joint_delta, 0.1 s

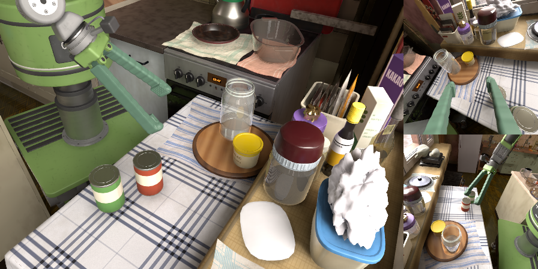R joints 18 43 118 78 38 50, 623 21 964, 32 53 -79, 68 -70 -20, 103. Torso joints 101. Camera 1147 -307 1397, -57 51 -65, 65 76 3

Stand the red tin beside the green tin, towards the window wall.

R466496480458399578500
